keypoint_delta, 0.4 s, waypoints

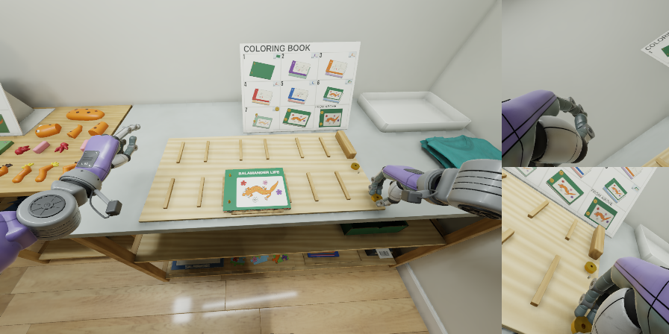R 333 411 249, 0 100 0, 10 0 100, 17, tips 16 31 124, 23 63 125, 6 63 125, -10 41 59. L -320 345 356, 3 66 75, -3 75 -66, 0, tips 33 -78 95, 29 -110 121, 5 -40 64, -10 -38 59. Base. Head -3 49. Camera 459, 0 76 65, 100 0 0

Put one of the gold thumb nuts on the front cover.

R500488500502499515499499486t501510497i499496499m500493497r499502497 L500500500t500500500i500500500m500501500r500500500 E500500
